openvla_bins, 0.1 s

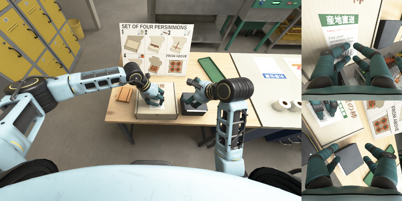R 181 -33 554, -22 -2 98, 41 -91 8, 60, tips 19 -38 131, 19 38 131, -19 38 131, -19 -38 131. L 39 1 623, 47 46 75, 88 -23 -41, 5, tips 19 11 131, 19 -11 132, -19 -10 131, -19 10 132. Base. Camera 635, 0 -51 -86

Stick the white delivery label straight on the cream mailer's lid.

135 123 127 121 119 135 138 128 128 128 128 128 128 128 128 128 128 128 128 128 128 129 128 128 128 11 128 128 128 128 128 128 128 128 128 128 128 128 128 128 128
